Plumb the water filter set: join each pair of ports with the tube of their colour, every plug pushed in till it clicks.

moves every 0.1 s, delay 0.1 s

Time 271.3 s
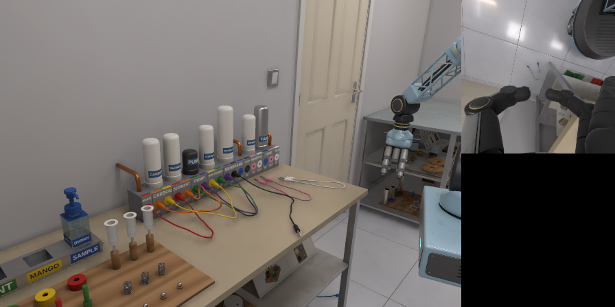C519 R676636612499600500445499416025t500474658i530623659m500523660r470624657e701489528

R483499531501546502500
R483499532502546502500e473505518
R483499532502546501500e471506518
R484499531502546501500e469506517
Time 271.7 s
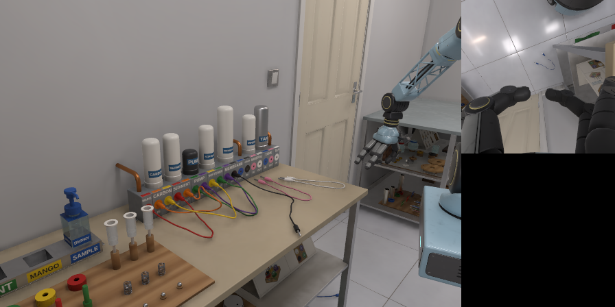C519 R669636625497600503405498468025t500474658i530623659m500523660r470624657e690491536

R483499531502546501500e466506517
R484499531503545500500e464506516
R484499531503544500500
R484499530503544500500
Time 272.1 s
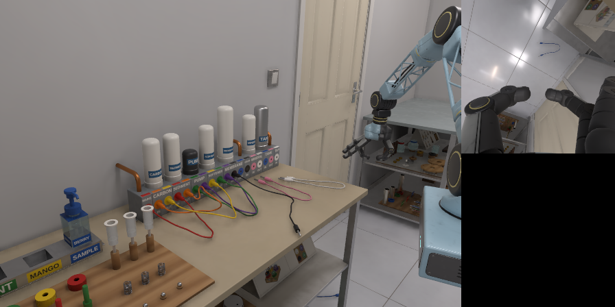C519 R662635639499600507406497535025t500474658i530623659m500523660r470624657e676494543

R484499530502544499500
R484499530502544499500
R485500529502542499500
R487500527502540498500
